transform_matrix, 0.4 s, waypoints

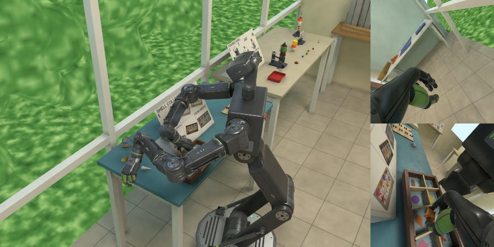R 325 40 71, 0 0 -100, -87 -50 0, 15, tips 15 27 124, 15 68 125, 6 45 65, -10 42 57, -22 41 52. L 525 353 105, -11 10 -99, -34 -94 -6, 13, tips 15 -33 125, 24 -61 126, 6 -61 126, -10 -41 66, -22 -39 59. Base. Camera -58 1585 1398, 20 -79 -57, -97 -24 0
right matrix: 0.499 -0.867 -0.002 0.325 -0.867 -0.499 -0.004 0.040 0.002 0.004 -1.000 0.071; gripper: 0.015; thumb: 0.015 0.027 0.124; index: 0.015 0.068 0.125; middle: 0.006 0.045 0.065; ring: -0.010 0.042 0.057; little: -0.022 0.041 0.052
left matrix: 0.933 -0.345 -0.106 0.525 -0.335 -0.937 0.102 0.353 -0.135 -0.060 -0.989 0.105; gripper: 0.013; thumb: 0.015 -0.033 0.125; index: 0.024 -0.061 0.126; middle: 0.006 -0.061 0.126; ring: -0.010 -0.041 0.066; little: -0.022 -0.039 0.059
base: 0.000 0.000 0.000

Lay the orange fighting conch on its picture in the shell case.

right matrix: 0.495 -0.869 -0.003 0.325 -0.869 -0.495 -0.004 0.038 0.002 0.005 -1.000 0.071; gripper: 0.001; thumb: 0.015 0.032 0.123; index: 0.015 0.062 0.124; ring: -0.010 0.042 0.058
left matrix: 0.934 -0.343 -0.095 0.526 -0.335 -0.937 0.097 0.353 -0.122 -0.059 -0.991 0.105; thumb: 0.015 -0.032 0.125; middle: 0.006 -0.062 0.126; little: -0.021 -0.039 0.059
